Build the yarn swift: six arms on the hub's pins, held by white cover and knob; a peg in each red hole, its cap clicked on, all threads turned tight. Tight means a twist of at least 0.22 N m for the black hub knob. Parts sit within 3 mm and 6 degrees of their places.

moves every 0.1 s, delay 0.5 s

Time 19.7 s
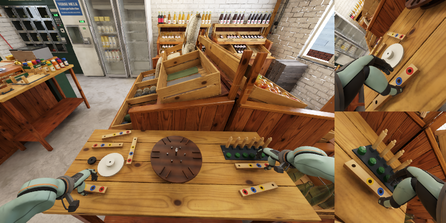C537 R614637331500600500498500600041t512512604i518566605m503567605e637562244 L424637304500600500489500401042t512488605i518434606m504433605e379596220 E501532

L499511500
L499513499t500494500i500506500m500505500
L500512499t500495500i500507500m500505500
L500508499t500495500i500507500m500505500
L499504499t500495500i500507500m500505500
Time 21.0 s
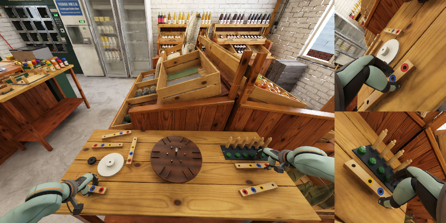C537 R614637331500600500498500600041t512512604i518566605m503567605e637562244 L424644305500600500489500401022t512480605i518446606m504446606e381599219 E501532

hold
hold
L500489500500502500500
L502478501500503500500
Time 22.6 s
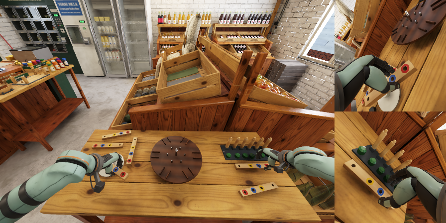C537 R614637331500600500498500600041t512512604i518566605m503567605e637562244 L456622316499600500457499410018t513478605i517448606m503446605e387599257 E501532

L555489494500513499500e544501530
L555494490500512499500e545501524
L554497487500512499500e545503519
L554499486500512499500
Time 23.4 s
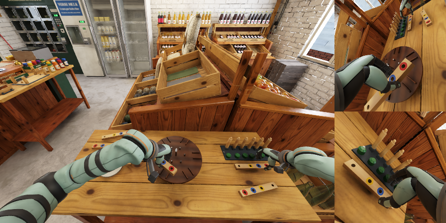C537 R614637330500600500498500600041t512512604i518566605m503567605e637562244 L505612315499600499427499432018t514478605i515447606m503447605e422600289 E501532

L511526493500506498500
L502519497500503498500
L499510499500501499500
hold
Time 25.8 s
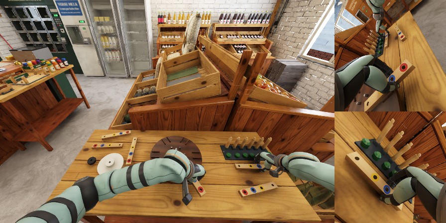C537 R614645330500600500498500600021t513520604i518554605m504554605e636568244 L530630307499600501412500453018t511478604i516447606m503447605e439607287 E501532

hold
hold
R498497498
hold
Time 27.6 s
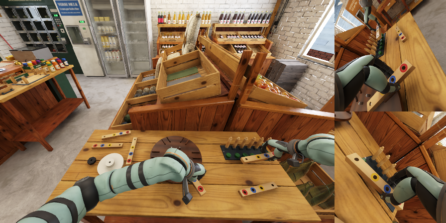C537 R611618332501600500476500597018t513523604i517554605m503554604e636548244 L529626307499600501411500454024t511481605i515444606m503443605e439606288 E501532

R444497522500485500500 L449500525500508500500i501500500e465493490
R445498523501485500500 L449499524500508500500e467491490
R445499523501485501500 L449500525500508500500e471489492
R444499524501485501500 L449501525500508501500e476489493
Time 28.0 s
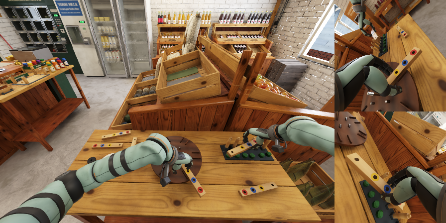C537 R588614342500600499455501589018t513523604i517554605m503554604e633561257 L511622316500600501407500464042t512488605i517433605m503434605e423601288 E501532

R444501524501486500500 L448500526500508501500e480489494
R445504523500486500500 L448499525500508500500e484489496
R448508522500486500500 L450501525500508500500e489490499
R456513518501487500500 L452506524500508500500e494492501
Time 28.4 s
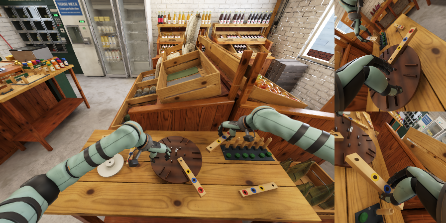C537 R561615354500600499433500574018t513523604i517554605m503554604e622570276 L486622329500600501403500477042t512488605i518433605m503434605e408598284 E501532

R467517513501490500500 L457512521500508501500e499496502
R482516506501494501500t501522492 L473523512500507501500
R495513502 L489531504500506501500
R501506499 L499525500
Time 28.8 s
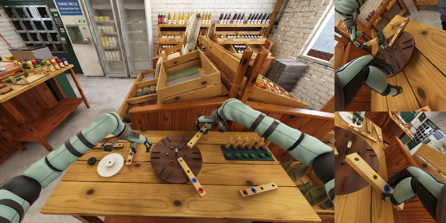C537 R540617363500600499420501560018t513523604i517554605m503554604e603576292 L467623339500600500401500488042t512488605i518433605m503434605e401593281 E501532

L502515499501502501500
L501506498
hold
hold
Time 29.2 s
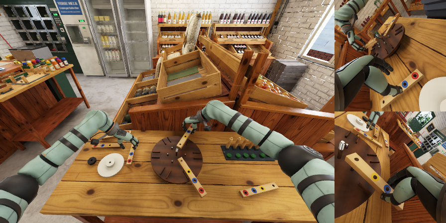C537 R531624367500600499414500551018t512523604i517554605m503554604e593580296 L454633345501600499400501498042t512488605i518433605m503434605e402594281 E501532

hold
hold
hold
R502498499 L502498500
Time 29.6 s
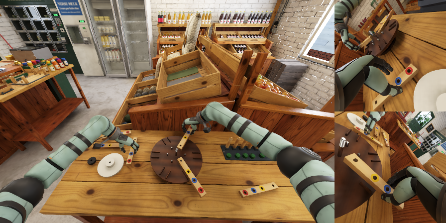C537 R531625367500600500414500551018t511523604i517554605m503554604e593580296 L454637345500600500400500500042t512488605i518433605m503434605e403596281 E501532

Rt503522492
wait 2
R500499500498500501500 L500505499t500495500i500505500m500505500
R500500501496501503500 L501511499
R500500500497501502500 L501513499t500495500i500505500m500505500
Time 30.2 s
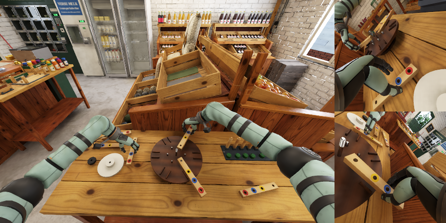C537 R531625367500600500414500551018t511523604i517554605m503554604e593580296 L454637345500600500400500500042t512488605i518433605m503434605e404596281 E501532

R501500499 L500512499500499500500t500495500i500505500m500505500
R500501499 L500508499t500495500i500505500m500505500
R500502499 L500504499t500495500i500505500m500505500
R500504499 L500501499t500495500i500505500m500505500
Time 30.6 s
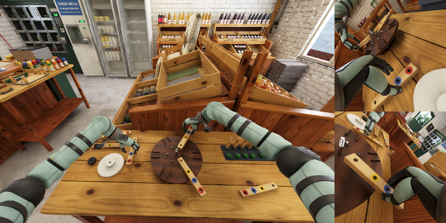C537 R531625367498600496415500552018t512523604i517554605m503554604e592580297 L455640345500600500400500500036t512486605i518437605m503437605e405597281 E501532

R500505499 Lt500494500i500505500m500505500
R501505498 Lt500497500i500505500m500503500
R501505498 L500499499t501494498i500503499m500502499
R500504499t504522492i499483494 Lt502485495i500508497m501504498
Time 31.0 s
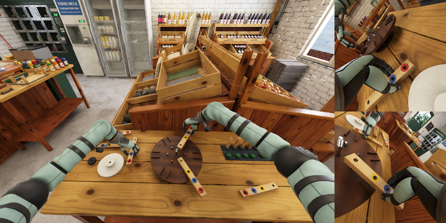C537 R531627367498600496415500552018t512523604i517554605m503554604e591581297 L454645345500600500400500499024t512480605i518443605m503443605e406599280 E501532

R500503499 Lt503476491i499513495m501507497
Lt502475491i499515495m501508497
Lm500509496
hold
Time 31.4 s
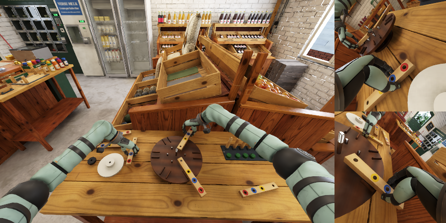C537 R531630367497600496415500552018t512523604i517554605m503554604e591582296 L454645346500600500400500499021t513478605i518445605m503445605e406599280 E501532

R500499499 Li500516494
Lm500508497
hold
Rt503517495i500487496m500495499 L500497499500501500500
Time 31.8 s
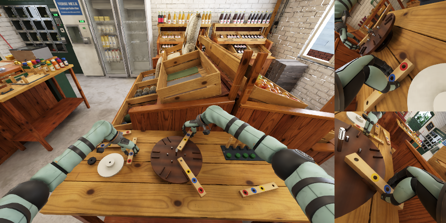C537 R531631367498600496415500552018t512523604i516554605m503554604e590583296 L454645346500600500400500499018t513477604i517446605m503445605e406599280 E501532

Rt501506499i500496499m500498500 L500488498
Rt500499500i500501500m500501500 L500476499500503500500
R500498498t500499500i500501500 L501462499500506500500
R501496498t500499500i500502500m500502500 L503453497500510500500
R502487497500501500500t500498500i500502500m500503500 L514455487500512500500
R505478494500503500500t501495500i500507500m500506500 L525465475500512500500
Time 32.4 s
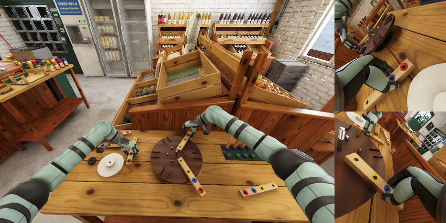C537 R531631367497600496415500552019t512523604i516554605m503554605e590583296 L454644345500600500400500500018t512477604i518446605m503445605e405598280 E501532

R518478481500508499500t501491500i500510500m500509500 L535479465500512500500
R531483467500512499500t501493500i501509500m500508500 L541491460499512500500
R539491458500514500500 L544495458499513500500
R542498455500515500500 L544496458499513499500e516510505
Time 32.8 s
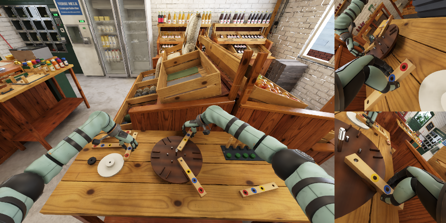C537 R531629367497600496415500553024t511520604i516556606m503557605e591582296 L457626343500600500401500513018t512477604i518446605m503445605e403590284 E501532

R543501454500515499500 L543497459499512499500e519511506
R542501454500515499500 L541498460500512500500e521509507
R542501454500515499500 L534502466500511500500
R542501454500515499500 L526508473499508499500
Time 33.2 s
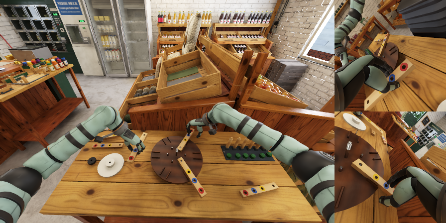C537 R541622357498600497423501563040t512513604i517565606m503565605e610578286 L471620330499600500404499529018t512477604i518446605m503445605e404590285 E501532

R542504454499515499500 L515511484499505499500
R542509455499515499500 L505510493
R541513456500515499500 L500505498
R539516457500515499500
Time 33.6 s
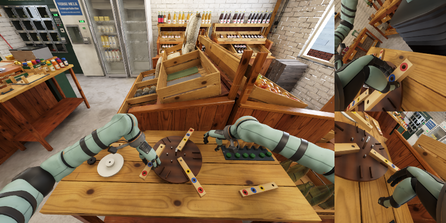C537 R559622338498600499439500580042t512512604i517567606m503566605e628572266 L489620313499600501411499546018t512477604i518446605m503445605e412594288 E501532

R533519462500514499500
R527520469500511499500
R516517481500507499500
R506513492500504499500
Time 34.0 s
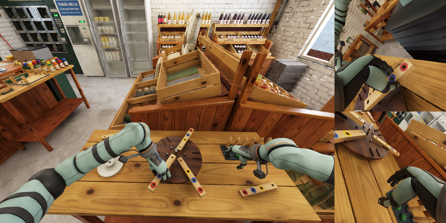C537 R578626319499600499459500591042t512512604i517567606m503566605e637558245 L495624307500600499414500552018t512477604i518446605m503445605e415598288 E501532

R502507497
R500501499 L499499499
hold
R499498499500500500500
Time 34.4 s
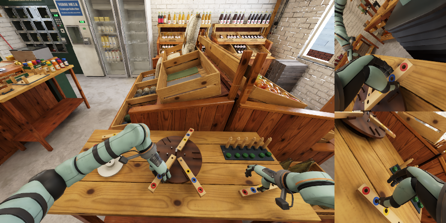C537 R592634305500600500477500597042t512512604i517567606m503566605e638551235 L495625308500600499414500552018t512477604i518446605m503445605e415598288 E501532

hold
hold
Lt504476491
L498499500
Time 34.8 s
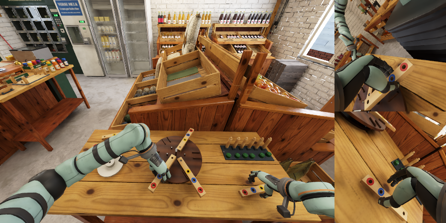C537 R593637304500600500479500598042t512512604i517567606m503566605e638553234 L495625308500600499414500552018t512477604i518446605m503445605e415598288 E501532

R498498499
L498499499
hold
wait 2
R498505499t500506500i500495500m501496500 L499499499502501499500
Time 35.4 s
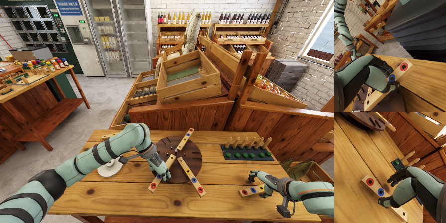C537 R593637304500600500479500598042t512512604i517567606m503566605e638553234 L495625308500600499414500552018t513477604i518446605m503445605e415598288 E501532

R498512499 L499500499503502498500
R499513499i500494500m500496500 L500502499
R499512498t500504500i500494499m500496500 L500503499
R499508499t500504500i500494500m500496500 L499504499
R499504499i500495500m500496500 L499504499
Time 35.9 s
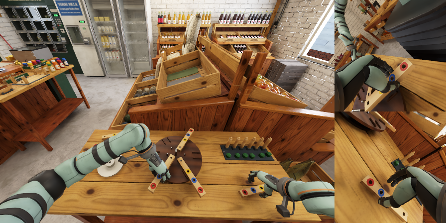C537 R592638304500600500479500598041t512512604i517567606m503566605e638555234 L494625308500600500414500552018t513477604i518446605m503445605e415598287 E501532

Rt500504500i500496500m500496500 L499505500
Rt500504500i500495500m500496500 L499505499
R499499499t500504500i500498500m500496500 L499504499
Rt500499500i501500500m500496500 L499503499
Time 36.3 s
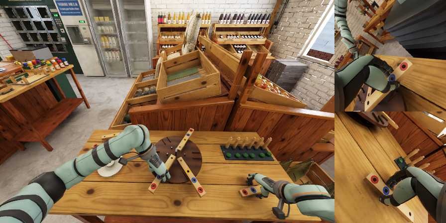C537 R592644304500600500479500598028t513519604i517558605m504560605e638561234 L495627308502600502415500553018t513477604i518446605m503445605e415600286 E501532

Rt500501499i500498499m500501500 L499502499t502476491
Rt501511497i500492497m500498499
Rt502521494i499486496m500496498
Rt503526491i499483494m500493497
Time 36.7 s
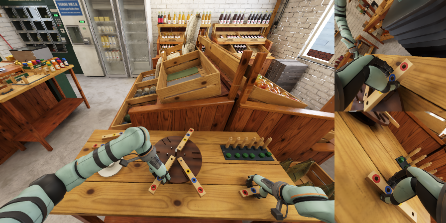C537 R592645304500600500479500598022t513521605i517555606m504556605e638562234 L495629308502600502415500553018t513477604i518446605m503445605e415601286 E501532

hold
Rt503523492
R499497499m500493498 Lt501482494i499512496m501506498
R498488499t502523492 Lt500494498i500504499m500502499
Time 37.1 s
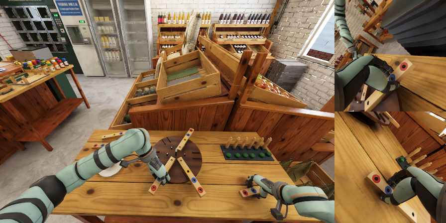C537 R592645304500600500479500598020t513522604i518554605m504555605e638562234 L495630308502600502415500553018t513477604i518446605m503445605e415601285 E501532

R496477500500501500500 Lt500501500i500499500m500499500
R490464504500502500500 Lt500501500
R482455508500502500500 L499497499t500501500i500498500m500498500
R473455513500502500500 L498488500500498500500t500502500i500498500m500497500
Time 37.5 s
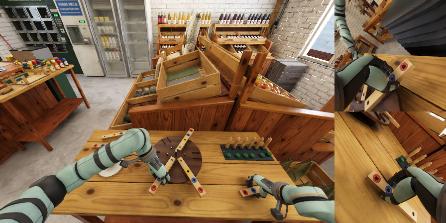C537 R592645304500600500479500598019t513523604i517554605m503555605e638562234 L495630308502600502415500553018t513477604i518446605m503445605e415601285 E501532

R465461517500503500500 L495480502500495500500t500505500i500494500m500494500
R457471520500503500500 L484479508500486500500t500510500i500490500m500491500e484493497
R450481522500502500500 L472482516499478500500t500508500m500492500
R447486522500502500500 L464491521499473499500t500505500
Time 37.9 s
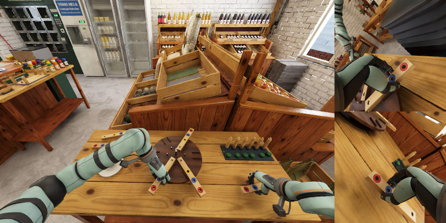C537 R588631306500600500481500598018t512523604i517554605m503555605e638552236 L495630308501600502415500553023t513479605i518444605m503444605e415601285 E501532

R446486521501503499500 L460498523500472499500
R446485520501503499500 L458501524500472500500
R447486519501503500500 L458501524500471500500e477500478
R446490518501503500500 L459500524500471500500e481500478
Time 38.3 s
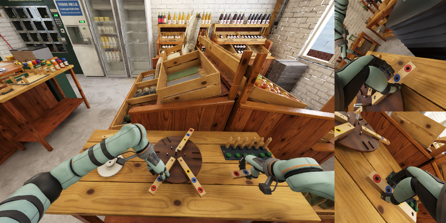C537 R573619313500600499485501599018t512523604i517554605m503555605e635566250 L490623311501600502408500540036t513485605i518437605m503437605e408597284 E501532

R446493516 L460500523500472500500e483498481
R445496515500502500500 L460501523500472500500e485498483
R445498514500503500500 L460503524500471500500e488499485
R444498513501503500500 L460504524500471500500e491499487
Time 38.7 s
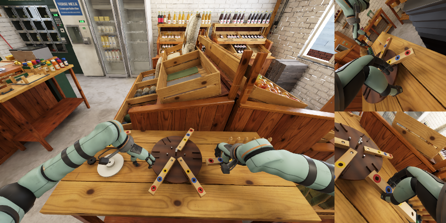C537 R547613324500600499490500600018t512523604i517554605m503555605e619579275 L471622323501600501400501492042t513488605i518433605m503433605e396596274 E501532

R444498511501503501500 L460506524500472501500e494500489
R445499510501503501500 L461507523500472501500
R445500509 L461507523500471500500
R445502508501502501500 L461508524500471500500
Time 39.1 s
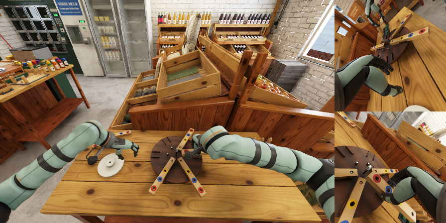C537 R525612330500600499493501600018t512523604i517554605m503555605e596582294 L455623332501600501410502456042t513488605i518433605m503433605e389595266 E501532

R448506507500503501500 L462508524500471501500
R460518505500503501500 L462508524500471501500
R475529503501502501500 L464508523500472501500
R490526501 L470510519500475501500
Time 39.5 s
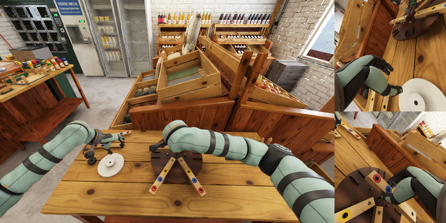C537 R500612335501600500498500600018t512523604i517554605m503555605e571582302 L437627343501600500438501422042t513488605i518433605m503433605e387595262 E501532

R499518500 L477513515500479501500
R503509500500501501500 L488513508501486501500
L497510503501493501500
R501499499 L501505500500498501500
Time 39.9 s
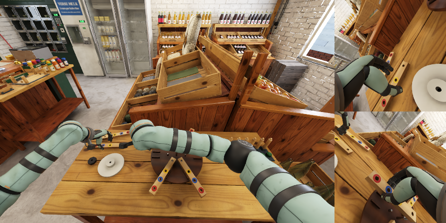C537 R480618338501600499502501600018t512523604i517554605m503555605e552583301 L420631354501600500477500403042t513488605i518433605m503433605e389596263 E501532

L501501499
hold
hold
hold
